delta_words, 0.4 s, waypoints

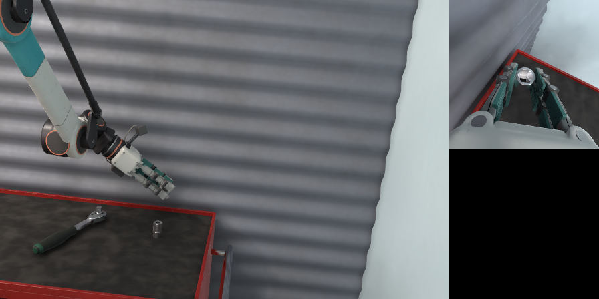R -126 483 1215, 77 62 17, 22 0 -98, 33. Camera 588, 3 29 96, 100 -9 0

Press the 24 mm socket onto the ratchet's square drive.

R left 140 down 5 near 22 cw 6 close 33
